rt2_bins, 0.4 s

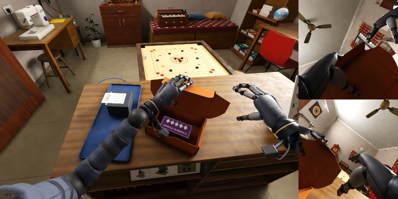R 552 -220 209, 69 38 -61, 54 30 79, 96, tips 15 -12 123, 21 104 125, 4 107 125, -13 107 122, -28 104 102. L 584 -15 190, 76 -50 -42, -27 35 -90, 96, tips 15 12 123, 21 -105 125, 4 -106 125, -13 -107 122, -28 -104 102. Base. Head 14 44. Camera 130 19 571, 70 17 -70, 24 -97 0

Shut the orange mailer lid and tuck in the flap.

0 128 128 128 128 128 128 0 128 128 128 128 128 128 128 128 128 128 128 128 128 128 128 101 137 153 141 148 130 1 128 128 128 128 129 129 128 128 128 128 128 128 128 128 128 128 128 128 128 128
